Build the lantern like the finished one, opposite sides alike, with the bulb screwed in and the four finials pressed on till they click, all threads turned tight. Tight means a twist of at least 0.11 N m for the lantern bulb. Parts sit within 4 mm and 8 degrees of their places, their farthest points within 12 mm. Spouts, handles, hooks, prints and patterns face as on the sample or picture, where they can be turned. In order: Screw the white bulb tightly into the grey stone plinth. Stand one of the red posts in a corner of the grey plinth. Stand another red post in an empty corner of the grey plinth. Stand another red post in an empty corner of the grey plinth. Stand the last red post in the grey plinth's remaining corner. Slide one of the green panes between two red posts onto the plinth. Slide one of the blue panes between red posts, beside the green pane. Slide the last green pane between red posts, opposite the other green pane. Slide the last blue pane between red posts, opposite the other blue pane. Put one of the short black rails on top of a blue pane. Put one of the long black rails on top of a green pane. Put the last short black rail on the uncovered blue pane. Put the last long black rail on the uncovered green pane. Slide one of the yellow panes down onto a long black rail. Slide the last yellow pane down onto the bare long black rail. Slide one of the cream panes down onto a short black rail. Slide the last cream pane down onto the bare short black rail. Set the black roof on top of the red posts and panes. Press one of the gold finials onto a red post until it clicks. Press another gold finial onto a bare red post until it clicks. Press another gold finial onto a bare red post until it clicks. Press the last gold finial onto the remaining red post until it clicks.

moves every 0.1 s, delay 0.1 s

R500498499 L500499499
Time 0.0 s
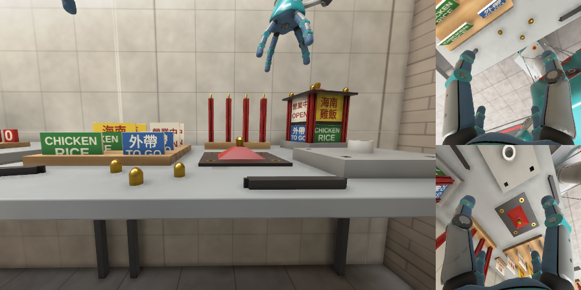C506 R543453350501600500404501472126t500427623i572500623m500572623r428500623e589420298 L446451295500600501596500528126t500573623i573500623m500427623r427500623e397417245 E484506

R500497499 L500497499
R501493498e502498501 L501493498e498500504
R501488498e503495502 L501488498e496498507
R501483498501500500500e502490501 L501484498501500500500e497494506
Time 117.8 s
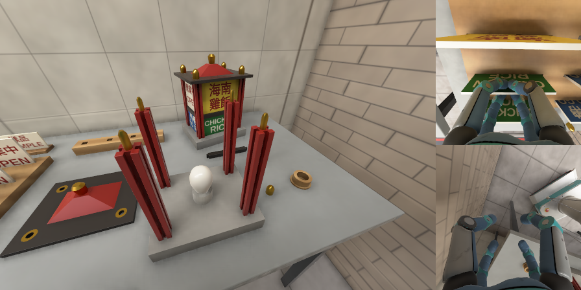C535 R621546276500600501400500507055t500466623i534500623m500534623r466500623e641456216 L323560277500600500547500588005t500508623i509500623m500490623r489500623e356448248 E515535

L500491499
L502483501
L511475508
L522469517
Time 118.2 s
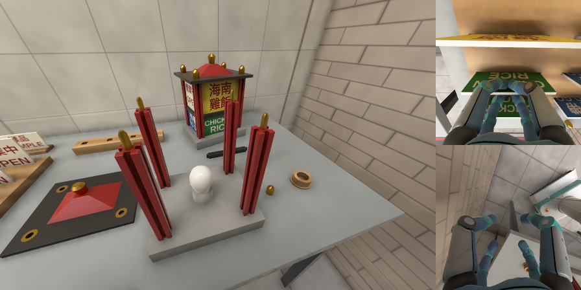C535 R621546276500600501400500507055t500466623i534500623m500534623r466500623e641456216 L324555277500600500547500589005t500508623i509500623m500490623r489500623e357445244 E515535

L530469524
L535471528
L537473530500501499500
L538473529
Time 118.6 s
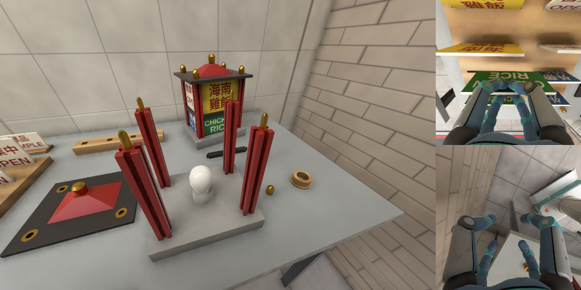C535 R621546276500600501400500507055t500466623i534500623m500534623r466500623e641456216 L337543288499600500547500588005t500508623i509500623m500490623r489500623e359439240 E515535

L538473528
L538474527499500500500
L540476526
L543476524
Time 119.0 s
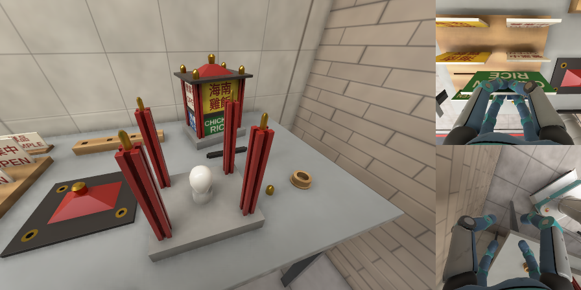C535 R621546276500600501400500507055t500466623i534500623m500534623r466500623e641456216 L354532301500600499547501588005t500508623i509500623m500490623r489500623e359438242 E515535

L545477520
L546478516
L548480513
L549481511
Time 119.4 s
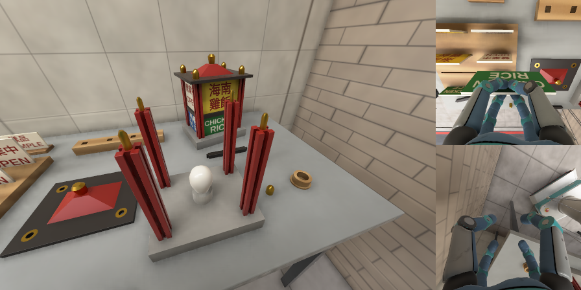C535 R621546276500600501400500507055t500466623i534500623m500534623r466500623e641456216 L373522310500600500547500588005t500508623i509500623m500490623r489500623e359439246 E515535

L550482507500501500500
L551483504
L552485502
L552486501
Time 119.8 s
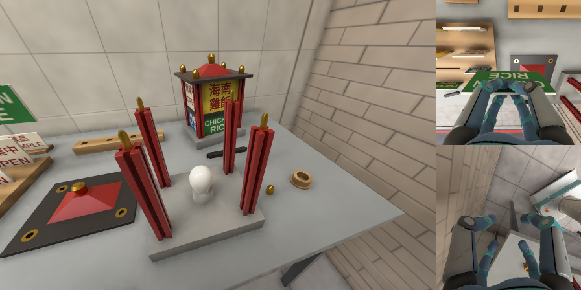C535 R621546276500600501400500507055t500466623i534500623m500534623r466500623e641456216 L396515313500600500547500588005t500508623i509500623m500490623r489500623e359443255 E515535

L551486500
L551486500
L552486500
L552486500e519514546
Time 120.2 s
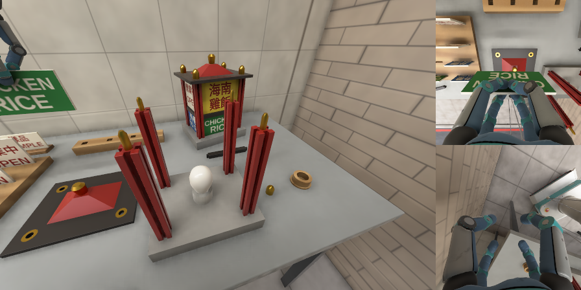C535 R621546276500600501400500507055t500466623i534500623m500534623r466500623e641456216 L419510314500600500547500588005t500508623i509500623m500490623r489500623e363451272 E515535

L551486500e525510546
L551486499e531509546
L552486499500500500500e537505545
L552486500e541502542
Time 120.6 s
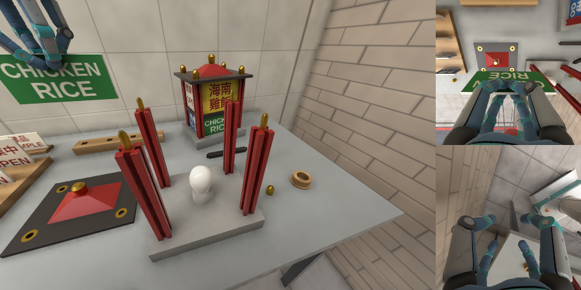C535 R621546276500600501400500507055t500466623i534500623m500534623r466500623e641456216 L439505314500600500547500588005t500508623i509500623m500490623r489500623e371454287 E515535

L552486501e545499538
L551486500500501500500
L552486500
L552488500
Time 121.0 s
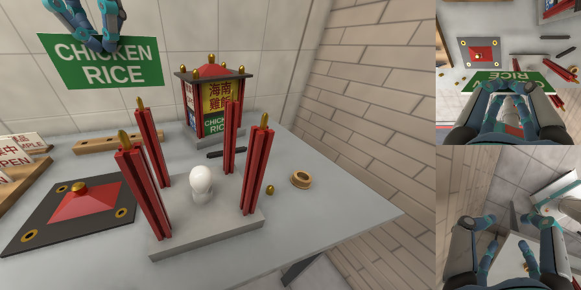C535 R621546276500600501400500507055t500466623i534500623m500534623r466500623e641456216 L461499314500600500548500588005t500508623i509500623m500490623r489500623e390454304 E515535

L550493500
L545499500
L530506499
L515511499i489501494m499515492r513501493
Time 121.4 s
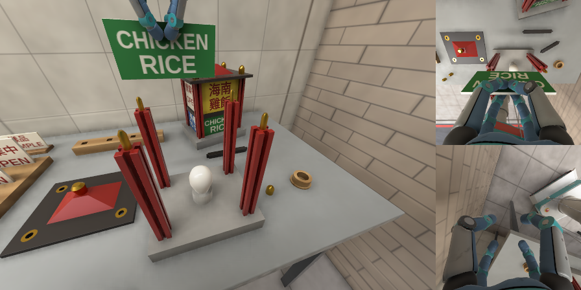C535 R621546276500600501400500507055t500466623i534500623m500534623r466500623e641456216 L483497315500600500548500588005t500508623i509500623m500490623r489500623e411453313 E515535

L505508499i489501494m499515492r513501493
Li489501493m499515491r513501493
Li488501493m499515491r513501493
Li488501493m499515491r513501493
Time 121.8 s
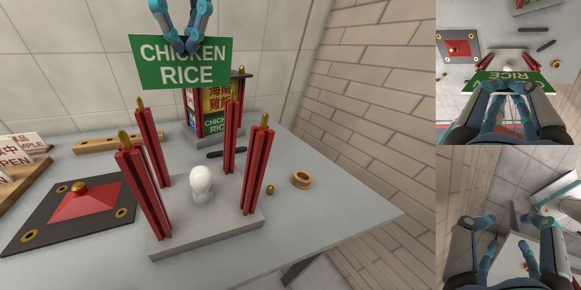C535 R621546276500600501400500507055t500466623i534500623m500534623r466500623e641456216 L487500315500600500548500588005t500508623i509500623m500490623r489500623e415455314 E515535

Li488501494m499514492r513501493
L499500499500499499500i488501494m499514492r513501493
L499501498499499499500i488501493m499514492r513501493
L498502497499499499500i488501493m499514492r513501493
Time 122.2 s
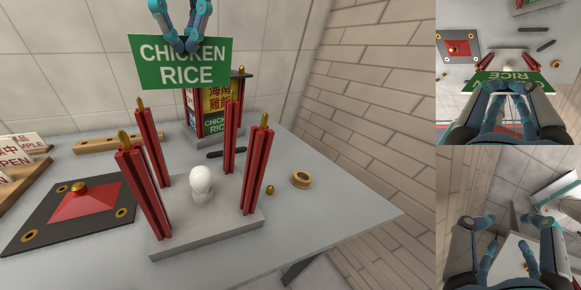C535 R621546276500600501400500507055t500466623i534500623m500534623r466500623e641456216 L487501314501600500547500588005t500508623i509500623m500490623r489500623e415455314 E515535

L499502497499498499500i488501493m498514492r513501493
L499503498i488501493m498514492r513501493
L499503498i488501493m498514492r513501493
L499504498i488501493m498514492r513501493
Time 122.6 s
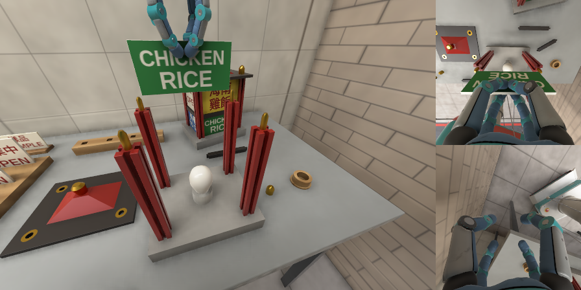C535 R621546276500600501400500507055t500466623i534500623m500534623r466500623e641456216 L487503314502600498546501589005t500508623i509500623m500490623r489500623e414457314 E515535

L500504499i488501493m498514492r513501493
L500504499i488501493m498514492r513501493
L500504499i488501493m498514492r513501493
L500504499i489502493m498514492r513502493
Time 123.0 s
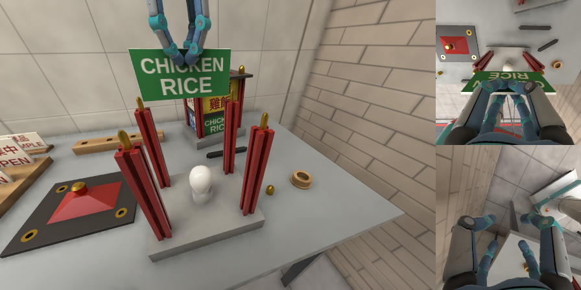C535 R621546276500600501400500507055t500466623i534500623m500534623r466500623e641456216 L487505314502600498546501589005t500508623i509500623m500490623r489500623e414458314 E515535

L500504499i489502493m498514492r513502493
L500504499i489502493m498514492r513502493
L499504499i489502494m498514492r513502493
L499504499i489502494m498514492r513502493
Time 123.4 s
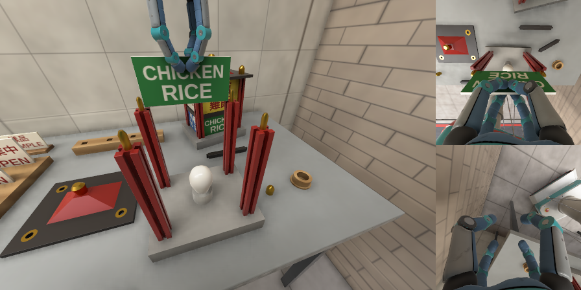C535 R621546276500600501400500507055t500466623i534500623m500534623r466500623e641456216 L487507314502600498546501589005t500508623i509500622m500490623r489500623e414459314 E515535

L500504500i489502494m498514492r513502493
Li489502494m498514492r513502493
Li489502494m498514492r513502493
Li489502494m498514492r513502493
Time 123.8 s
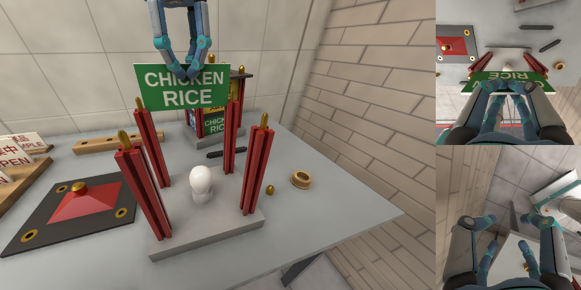C535 R621546276500600501400500507055t500466623i534500623m500534623r466500623e641456216 L487509314502600498546501589005t500508623i509500623m500490623r489500623e414460314 E515535

Li489502494m498514492r513502493
L499500499i489502494m498514492r513502493
L499505499i489502494m498514492r513502493
L500513499i489502494m498514492r513502493
L500521499500500499500i489502494m498514492r513502493
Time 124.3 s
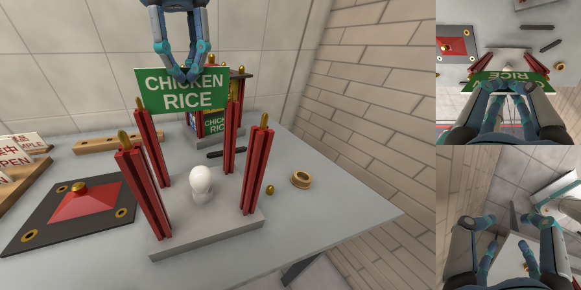C535 R621546276500600501400500507055t500466623i534500623m500534623r466500623e641456216 L487512314502600499546501589005t500508623i509500623m500490623r489500623e414462315 E515535

L500528499i489502494m498514492r513502493
L500530499i489502494m498514492r513502493
L500531498i489502494m498514492r513502493
L500531498i489502494m498514492r513502493
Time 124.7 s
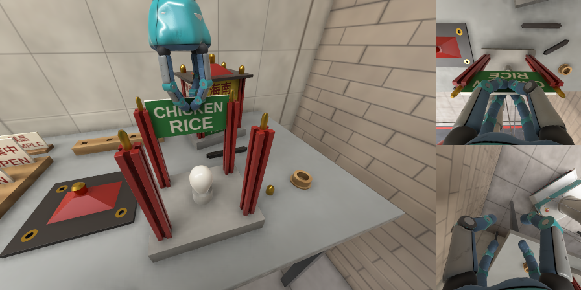C535 R621546276500600501400500507055t500466623i534500623m500534623r466500623e641456216 L487524314502600498546500589005t500508623i509500623m500490623r489500623e413467315 E515535

L499530499i489502494m498514492r513502493
L500530499i489502494m498514492r513502493
L500531499i489502494m498514492r513502493e501516499
L500531499i489502494m498514492r513502493e502515499
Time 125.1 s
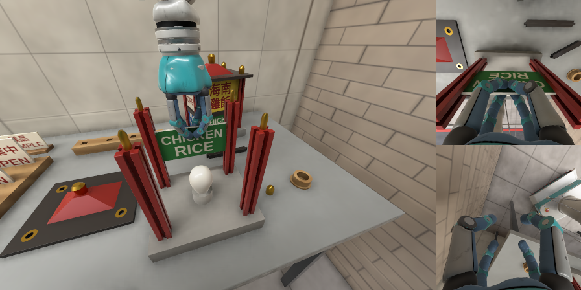C535 R621546276500600501400500507055t500466623i534500623m500534623r466500623e641456216 L487540313502600498546500589005t500508623i509500623m500490623r489500623e414477315 E515535

L500529499i489502494m498514492r513502493
L500524499i489502494m498514492r513502493
L500518499i489502494m498514492r513502493
L499513499i489502494m498514492r513502493
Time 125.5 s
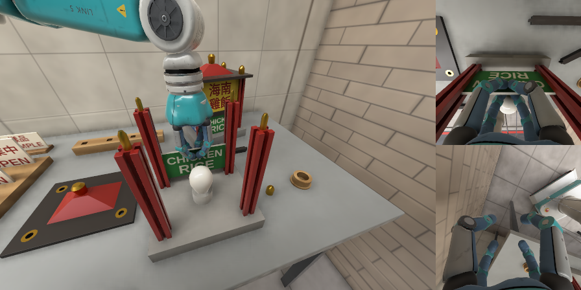C535 R621546276500600501400500507055t500466623i534500623m500534623r466500623e641456216 L487551314502600499546500589005t500508623i509500623m500490623r489500623e415483314 E515535

L500509499i489502494m498514492r513502493
L500505499i489502494m498514492r513502493
Li489502494m498514492r513502493
Li489502494m498514492r513502493
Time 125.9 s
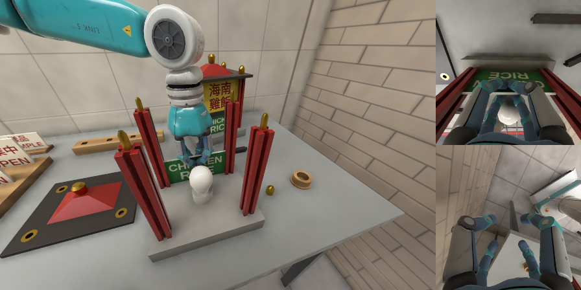C535 R621546276500600501400500507055t500466623i534500623m500534623r466500623e641456216 L487554314502600499546500589007t500509624i510500623m500489624r489500624e415485314 E515535

Li489502494m498514492r513502493
Lt500492496i492502496m499510495r510502495
Lt500497499i497501499m500504499r504501499
Lt500501500i501500500m500499500r499500500
Lt500502500i502500500m500498500r498500500
Lt500503499i503500499m500497499r497500499
Lt500504499i504500499m500496499r496500499
Lt500509499i509500499m500492499r492500499
Li508500500m500494500r494500500
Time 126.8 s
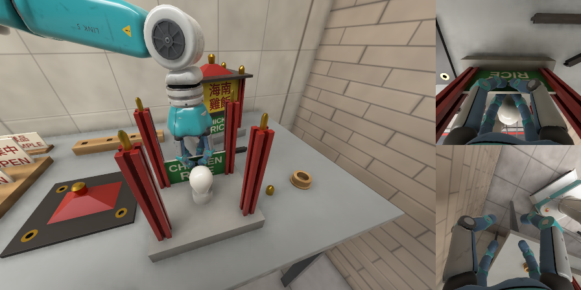C535 R621546276500600501400500507055t500466623i534500623m500534623r466500623e641456216 L487554313502600499546500589016t500514623i514500622m500485623r484500622e415485314 E515535

Lt500505500i504500501m500496500r497500501
Lt500501500
L500497500
L500490499
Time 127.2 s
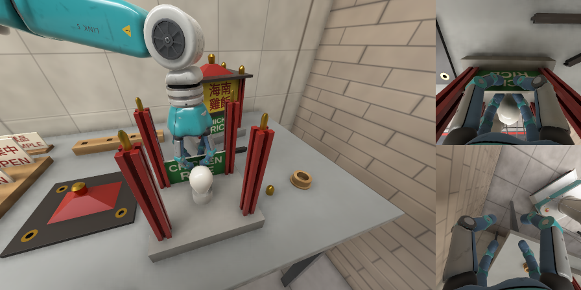C535 R621546276500600501400500507055t500466623i534500623m500534623r466500623e641456216 L487554313502600499546500589025t500519623i519500623m500481623r481500623e415485314 E515535

L500481499
L500468500
L499456500
L499448500
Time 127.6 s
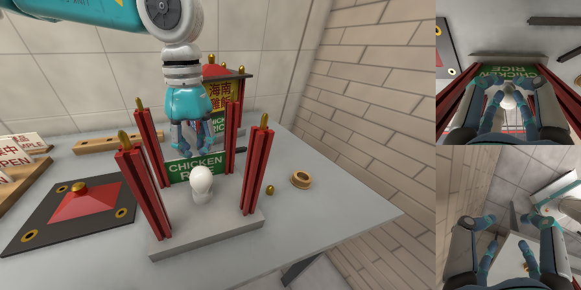C535 R621546276500600501400500507055t500466623i534500623m500534623r466500623e641456216 L487541314502600499546500589025t500519623i519500623m500481623r481500623e414478314 E515535

L499446500
L498445504
L495448508t500502500i502500500m500498500r498500499
L480461513
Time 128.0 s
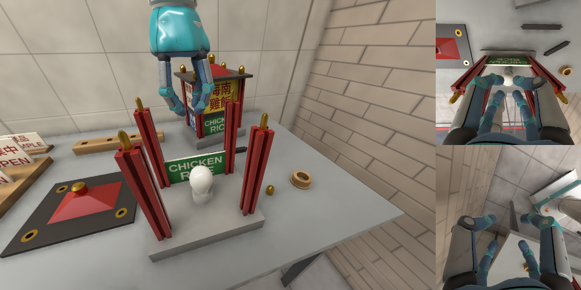C535 R621546276500600501400500507055t500466623i534500623m500534623r466500623e641456216 L486518315503600499546500589025t500519623i519500623m500481623r481500623e412465314 E515535

L464475515r498500500
L452487512
L447495507e454492478
L446500502e452493473
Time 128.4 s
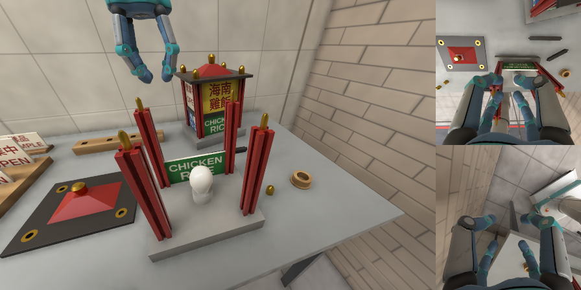C535 R621546276500600501400500507055t500466623i534500623m500534623r466500623e641456216 L467511321503600498546500589028t500521623i520500623m500479623r479500623e395461307 E515535

L446502499e454492469
L446505495e456493465
L447507492501500501500
L448509488
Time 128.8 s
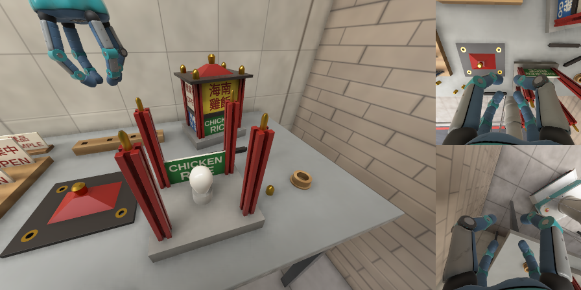C535 R621546276500600501400500507055t500466623i534500623m500534623r466500623e641456216 L443514319502600499546500589028t500521623i520500623m500479623r479500623e375457292 E515535

L449510486
L450511483
L451513482
L452514481
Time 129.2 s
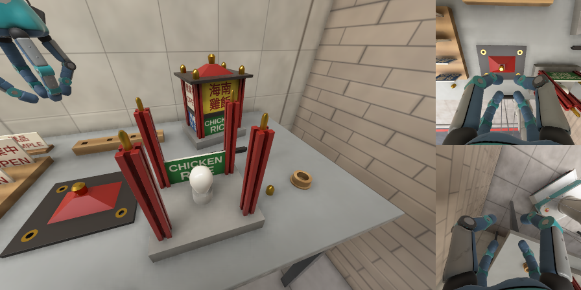C535 R621546276500600501400500507055t500466623i534500623m500534623r466500623e641456216 L421519312502600500546500589028t500521623i520500623m500479623r479500623e362452272 E515535

L452514480
L452514480
L452514480
L452514480
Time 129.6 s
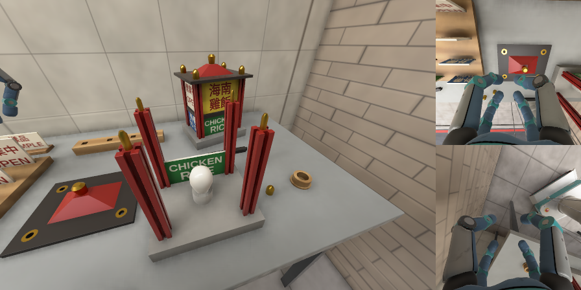C535 R621546276500600501400500507055t500466623i534500623m500534623r466500623e641456216 L400526304501600499546500589028t500521623i520500623m500479623r479500623e359442252 E515535

L452514481e502485467
L452514481
L453515481501500500500
L455514481
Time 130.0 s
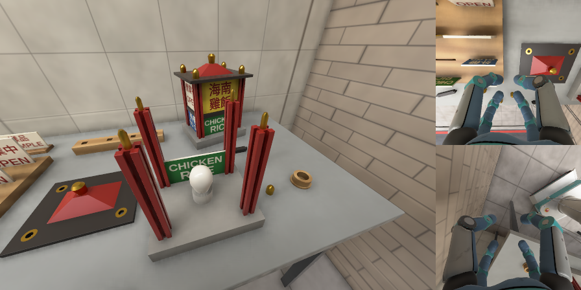C535 R621545276500600501400500507055t500466623i534500623m500534623r466500623e641456216 L379532295501600500546500589028t500521623i520500623m500479623r479500623e360436240 E515535

L458513483
L468510487
L479507492
L490503496
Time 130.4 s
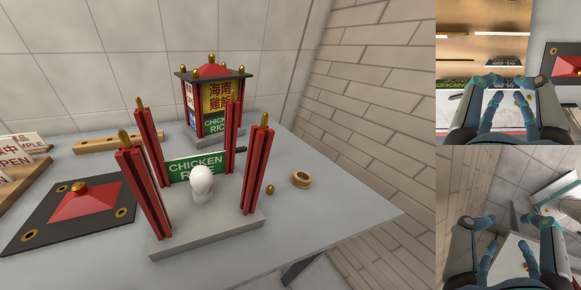C535 R621545276500600501400500507055t500466623i534500623m500534623r466500623e641456216 L365537289501600500546500589028t500521623i520500623m500479623r479500623e361434236 E515535

hold
hold
hold
L500506500
L499515501
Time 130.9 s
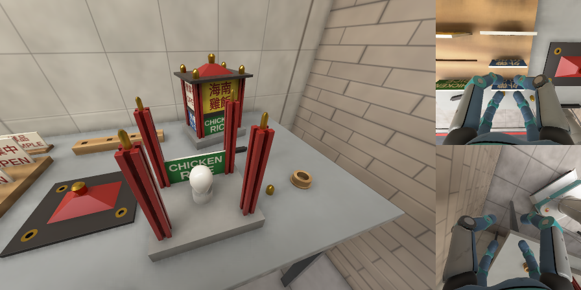C535 R621546276500600501400500507055t500466623i534500623m500534623r466500623e641456216 L364538289501600500547500588028t500521623i520500623m500479623r479500623e361434237 E515535

L499526502
L499533503
L499533502
L499529501
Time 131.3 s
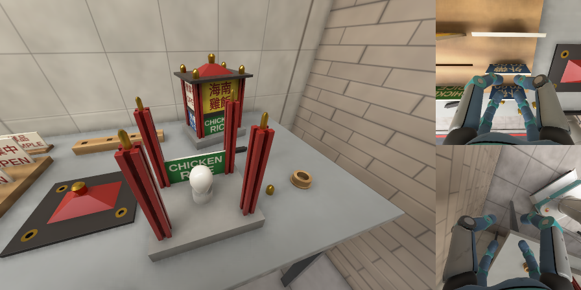C535 R621546276500600501400500507055t500466623i534500623m500534623r466500623e641456216 L364550290501600499547500588028t500521623i520500623m500479623r479500623e359441246 E515535

L499522500501500501500
L500516500
L500508500
hold
